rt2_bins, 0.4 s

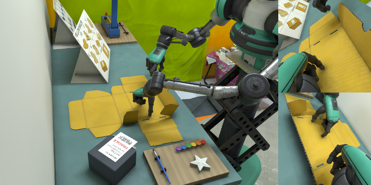R 448 -131 73, 1 0 -100, 78 62 1, 31, tips 16 15 107, 16 78 108, 6 44 74, -10 40 66, -21 39 60. L 561 46 17, 0 1 -100, -16 99 1, 49, tips 15 -2 124, 15 -89 125, 6 -44 74, -10 -40 66, -22 -39 60. Base. Camera 867 864 689, -26 -79 -56, -96 29 4

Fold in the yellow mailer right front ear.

0 124 129 101 128 128 126 173 128 128 128 128 128 128 128 128 128 128 128 128 128 128 128 128 129 128 128 128 127 120 128 128 128 128 126 128 128 128 128 128 128 128 128 128 128 128 128 128
